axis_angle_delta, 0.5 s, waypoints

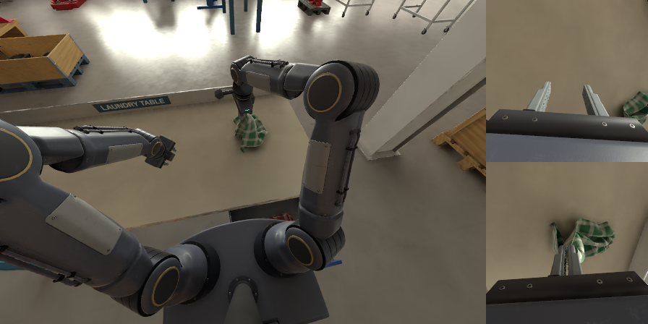R 582 -117 1081, 21 1 -98, 97 13 21, 4. L 487 214 1000, 43 3 -90, 74 -59 33, 55. Base. Head -12 57. Camera 42 -14 1569, 53 -11 -84, -20 -98 0

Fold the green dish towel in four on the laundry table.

right position: -0.9 -0.2 7.3; rotation: -0.03 -0.96 -0.26 8.2; gripper: 0.6
left position: -0.8 -0.1 0.0; rotation: 0.28 -0.40 -0.87 18.7; gripper: 5.8
